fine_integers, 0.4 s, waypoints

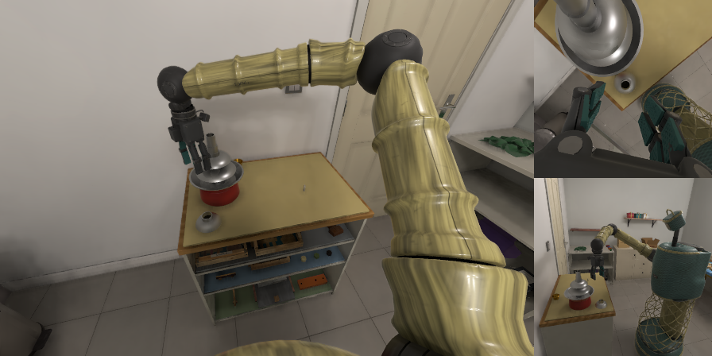R 725 -21 272, 0 -1 -100, -92 -39 0, 66. Base. Camera 131 -32 629, 74 -29 -61, -36 -93 0
72503,-2112,27242,26118,-17355,101,6622,0,0,0

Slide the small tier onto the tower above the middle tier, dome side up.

70256,-1059,10998,27083,-15844,22,6622,-2,0,1
